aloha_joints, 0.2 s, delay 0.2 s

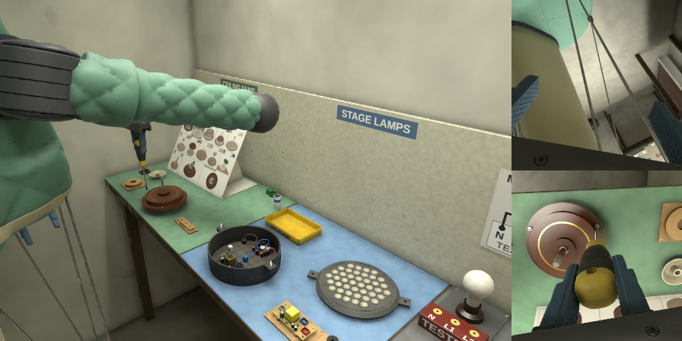R joints 72 21 -88 116 74 -93 105, 569 104 221, -1 0 -100, 20 98 0, 31. L joints -43 33 6 132 71 -85 42, 244 278 -8, -16 -65 -74, 51 -70 50, 110. Torso joints 869. Base. Camera -295 -895 679, 79 46 -41, 50 -87 -2
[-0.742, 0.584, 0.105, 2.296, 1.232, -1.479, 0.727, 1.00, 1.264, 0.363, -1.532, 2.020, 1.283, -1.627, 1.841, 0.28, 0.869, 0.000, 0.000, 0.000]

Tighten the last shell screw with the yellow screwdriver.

[-0.742, 0.584, 0.105, 2.297, 1.232, -1.479, 0.727, 1.00, 1.342, 0.360, -1.600, 2.020, 1.332, -1.570, 0.945, 0.20, 0.869, 0.000, 0.000, 0.000]
